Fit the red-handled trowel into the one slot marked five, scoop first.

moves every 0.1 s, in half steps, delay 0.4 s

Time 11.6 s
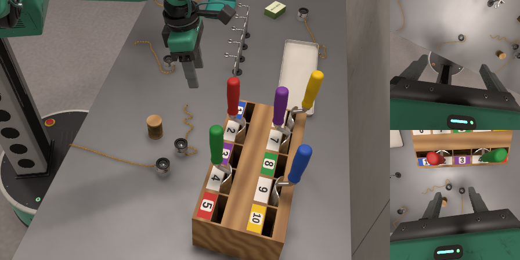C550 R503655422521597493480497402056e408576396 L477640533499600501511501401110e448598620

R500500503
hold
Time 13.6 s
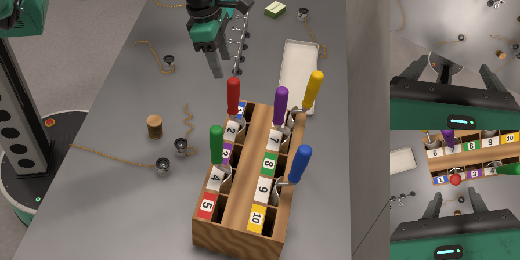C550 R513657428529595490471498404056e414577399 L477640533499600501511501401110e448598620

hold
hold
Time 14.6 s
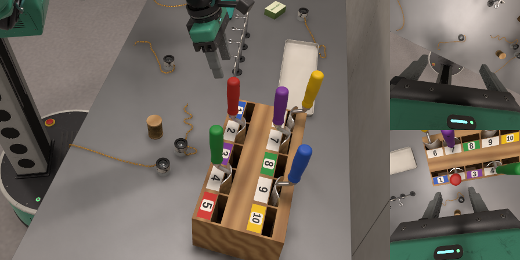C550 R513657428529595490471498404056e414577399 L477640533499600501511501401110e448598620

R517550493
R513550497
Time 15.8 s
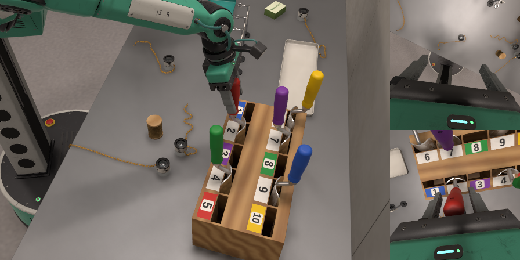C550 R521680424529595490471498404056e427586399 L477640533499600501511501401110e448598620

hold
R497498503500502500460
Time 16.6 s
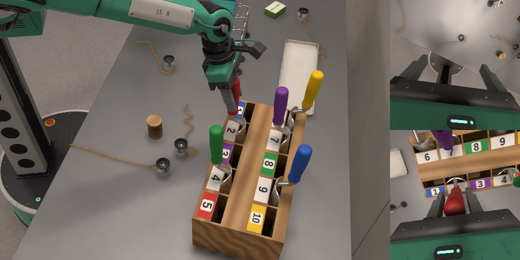C550 R521680424528595489470498405029e427586399 L477640533499600501511501401110e448598620

hold
hold
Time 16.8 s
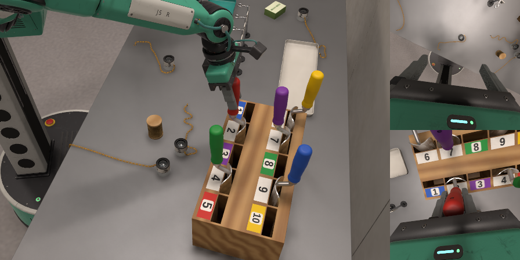C550 R521680424528595490471498404029e427586399 L477640533499600501511501401110e448598620

hold
R497492503
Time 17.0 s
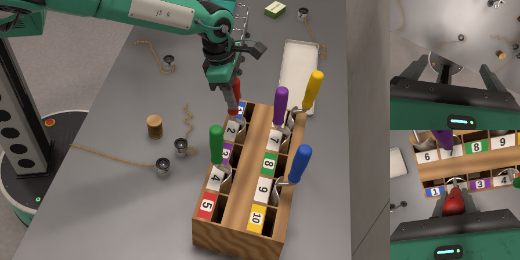C550 R521680424528595490471498404029e427586399 L477640533499600501511501401110e448598620

R497480503e500492506
R497464503e494488505
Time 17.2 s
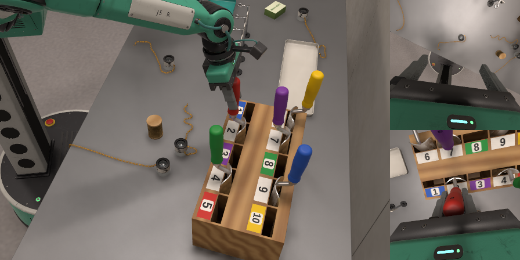C550 R521680424528595490471498404029e427586399 L477640533499600501511501401110e448598620

R497444503e489488502
R498428501e483484502
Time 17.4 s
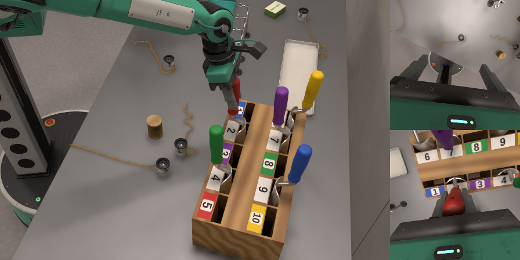C550 R521680424528595490471498404029e427586399 L477640533499600501511501401110e448598620

R497418500
R498412501
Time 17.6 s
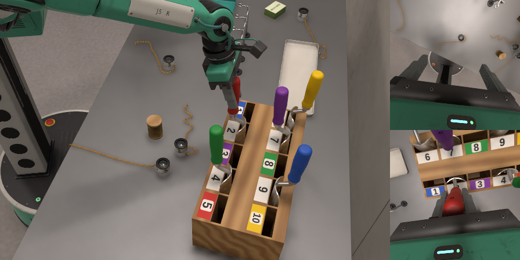C550 R521678424528595490471498404029e426584400 L477640533499600501511501401110e448598620

R500410503
R499414498
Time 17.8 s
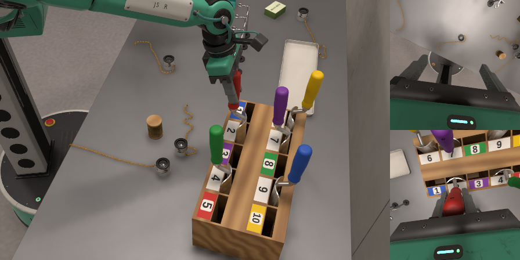C550 R521671424528595490471498404029e423582400 L477640533499600501511501401110e448598620

R497420484
R498432464500502500500
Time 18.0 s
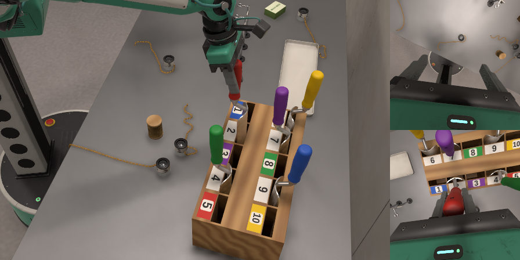C550 R521662423528595490471498404029e420580400 L477640533499600501511501401110e448598620

R497450436501502502500
R496468413501500502500
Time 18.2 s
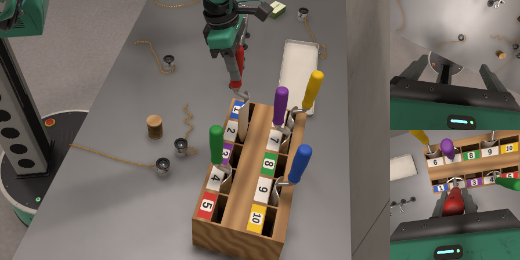C550 R521653423528595490471498404029e418578400 L477640533499600501511501401110e448598620

R491480402501500502500e485522474
R485486398
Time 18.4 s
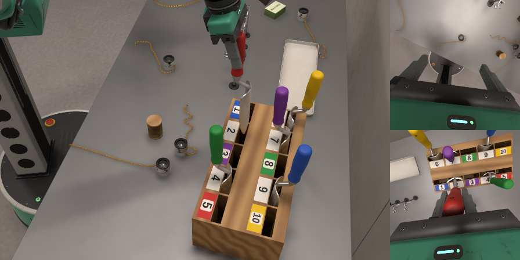C550 R521645421528595490471498404029e416578399 L477640533499600500511501401110e448598620

R479488401498500501500
R471492403500500503500
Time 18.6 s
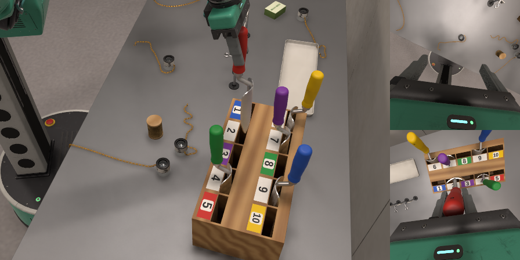C550 R521640412528596491471499404029e414580396 L477640533499600500511501401110e448598620

R461498407
R453506413501500502500
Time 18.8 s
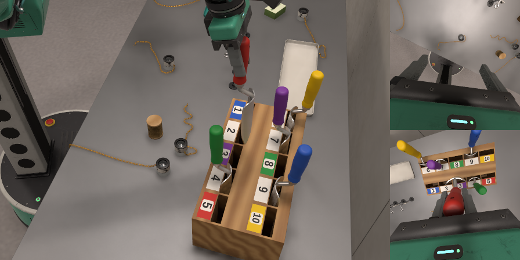C550 R520638401527596491471500404029e411583392 L477640532499600501511501401110e448598620

R451514429
R454522447
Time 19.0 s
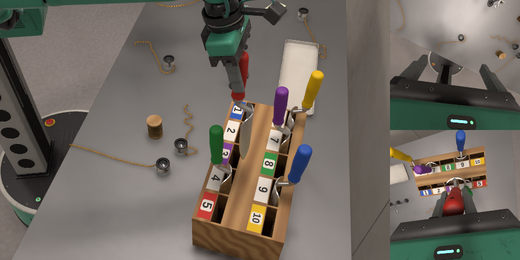C550 R518638389526596491471499404029e409586389 L477640533499600501511501401110e448598620

R469524474498500501500
R485520492
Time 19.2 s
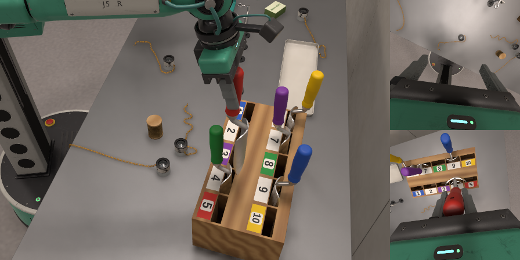C550 R514638379526596492471500404029e404590384 L477640533499600501511501401110e448598620

R496510501e504500502
R497500503e507494505
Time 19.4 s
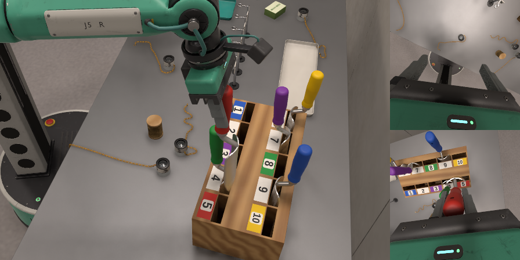C550 R508641371525596493471500404029e400595380 L477640532499600501511501401110e448598620

hold
hold
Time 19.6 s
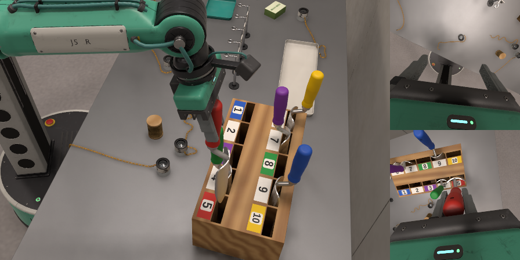C550 R506644368525597492471500404029e399596379 L477640532499600501511501401110e448598621

hold
hold
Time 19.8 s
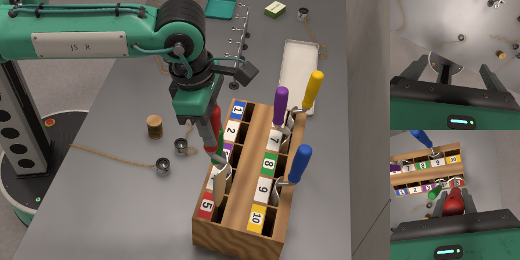C550 R506645369525597492471500404029e399596380 L477640533499600501511501401110e448598621

hold
hold
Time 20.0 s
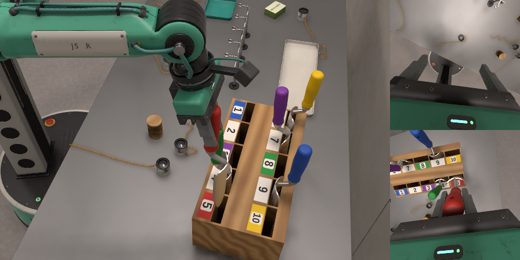C550 R506645368525597492471500404029e399596380 L477640533499600501511501401110e448598620

hold
hold
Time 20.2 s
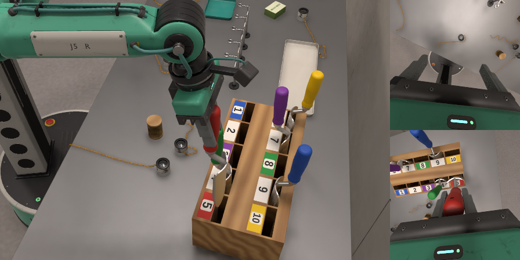C550 R506645368525597492471500404029e399596380 L477640533499600501511501401110e448598620

hold
R497496503
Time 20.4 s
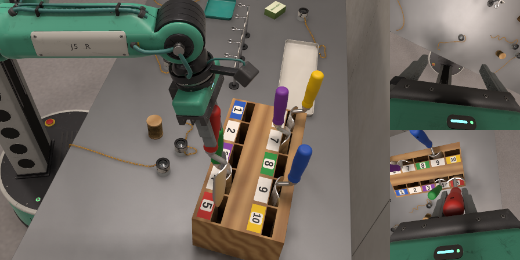C550 R506645368525597492471500404029e399596380 L477640533499600501511501401110e448598620

hold
hold
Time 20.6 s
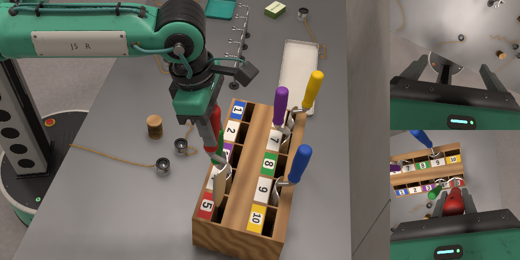C550 R506645368525597492471500404029e399596380 L477640533499600501511501401110e448598620

hold
hold
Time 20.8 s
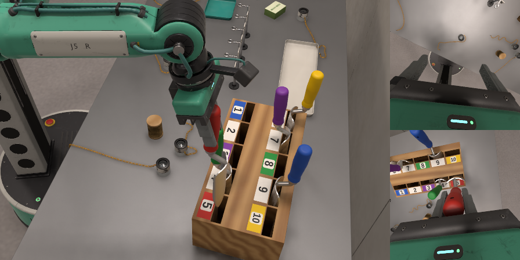C550 R506645368525597492471500404029e399596380 L477640533499600501511501401110e448598620

hold
hold
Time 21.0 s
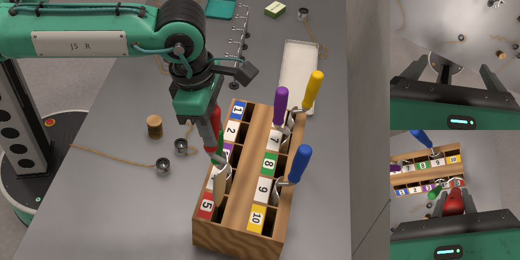C550 R506645368525597492471500404029e399596380 L477640533499600501511501401110e448598620

hold
hold
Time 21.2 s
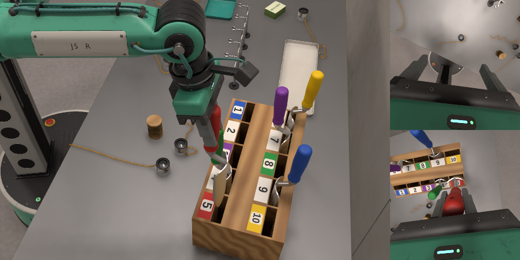C550 R506645368525597492471500404029e399596380 L477640533499600501511501401110e448598620

hold
hold
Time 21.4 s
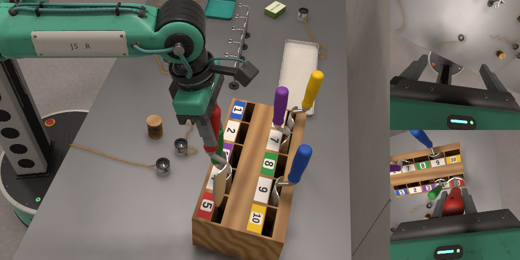C550 R506645368525597492471500404029e399596380 L477640533499600501511501401110e448598620

R497506503
R497518503
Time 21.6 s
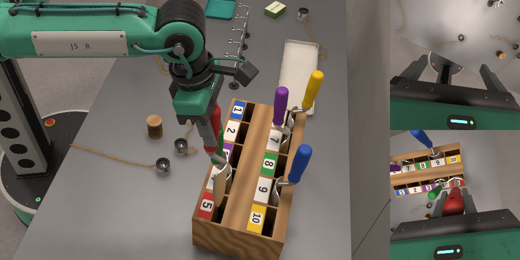C550 R506645368525597492471500404029e399596380 L477640533499600501511501401110e448598620

R496528501
R496532501
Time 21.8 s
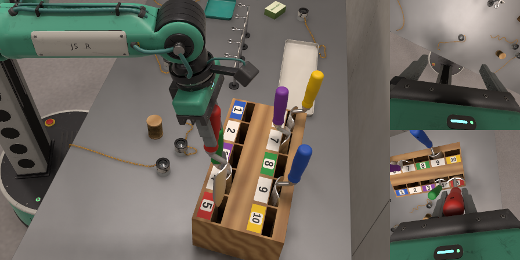C550 R506645368525597492471500404029e399596380 L477640533499600501511501401110e448598620

R497532503
R497534503
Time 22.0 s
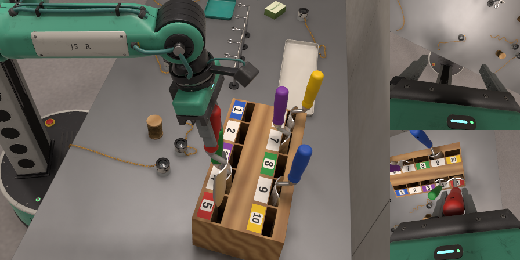C550 R506647368525597492471500404029e399597379 L477640533499600501511501401110e448598620

R497538503
R495544504
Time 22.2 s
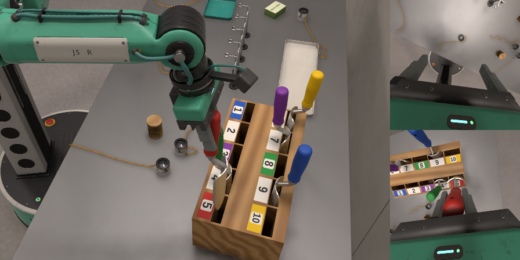C550 R506651368525597492471500404029e398598378 L477640533499600501511501401110e448598620

R495546504
R496550501
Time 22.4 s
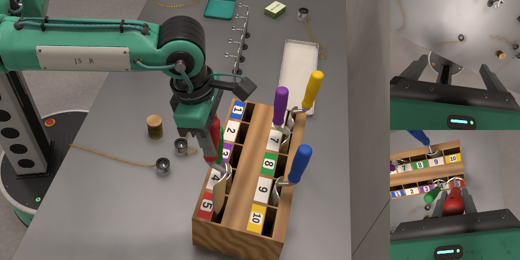C550 R506654368525597492471500404029e399600377 L477640533499600501511501401110e448598620

R496548501
R495546504e507516496
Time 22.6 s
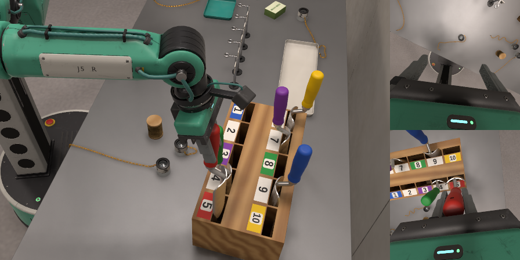C550 R506659368525597492471500404029e399602376 L477640533499600501511501401110e448598620

R495540504e509512498
R497530503e509512498
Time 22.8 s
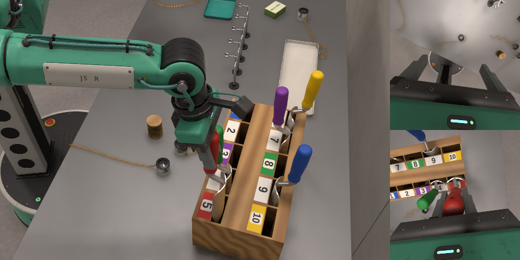C550 R506665368525597492471500404029e399605375 L477640533499600501511501401110e448598620

R497520503e507508499
R496516501e506504500
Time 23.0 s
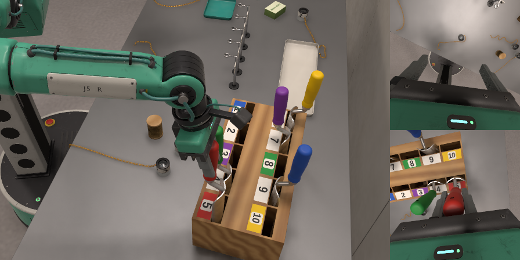C550 R506671368525597492471500404029e399607375 L477640533499600501511501401110e448598620

R496512501e506504500
R497510503e506504500
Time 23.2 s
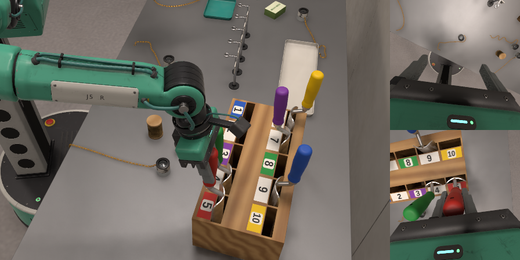C550 R506676368525597492471500404029e400608374 L477640533499600501511501401110e448598620

Re506504500
hold
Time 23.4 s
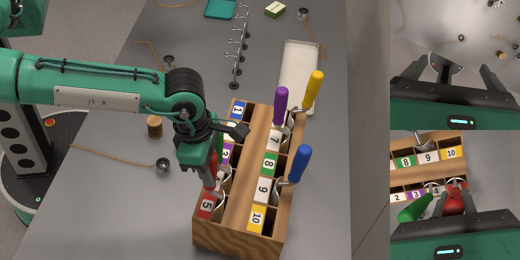C550 R506678368525597492471500404029e400609374 L477640533499600501511501401110e448598620

hold
hold
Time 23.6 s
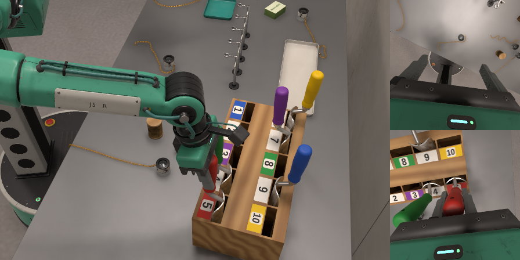C550 R506680368525597492471500404029e400609374 L477640533499600501511501401110e448598620

hold
hold
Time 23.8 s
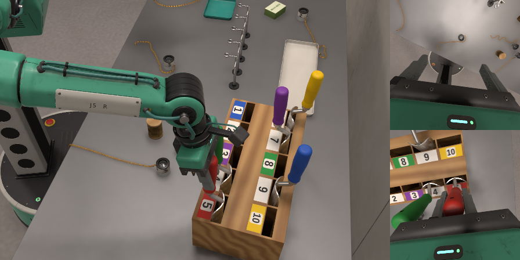C550 R506680369525597492471499404029e400610374 L477640533499600500511501401110e448598620

R497496503
hold
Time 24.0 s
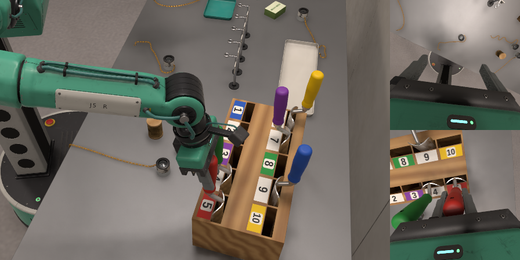C550 R506680368525597492471499404029e400610374 L477640533499600501511501401110e448598620

hold
hold
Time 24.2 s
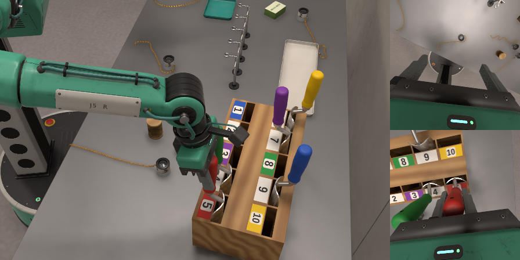C550 R506680368525597492471499404029e400610374 L477640533499600501511501401110e448598620

R496498501500500500527
hold
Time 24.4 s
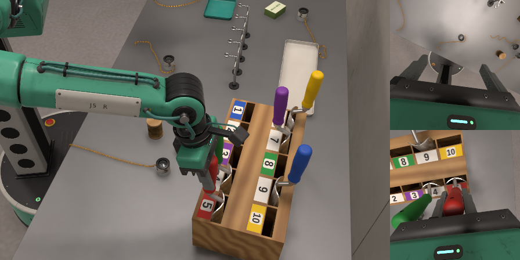C550 R506680368525597492471499404029e400609374 L477640533499600501511501401110e448598620

hold
R497496503
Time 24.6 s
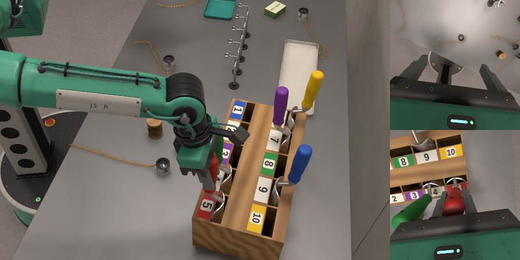C550 R506680368525597492471499404029e400609374 L477640533499600501511501401110e448598620

hold
hold
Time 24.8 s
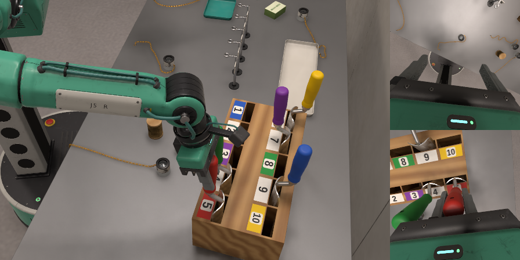C550 R506680368525597492471499404050e400610374 L477640533499600501511501401110e448598620

hold
R494488502
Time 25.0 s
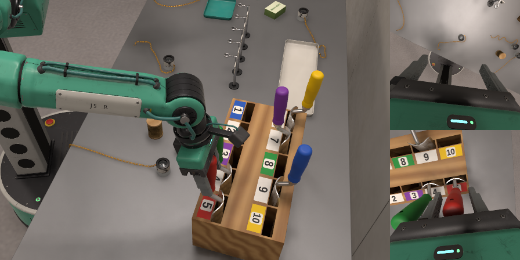C550 R506680368524597492471499404056e400610374 L477640533499600501511501401110e448598620

R490476504502498499500
R484454506
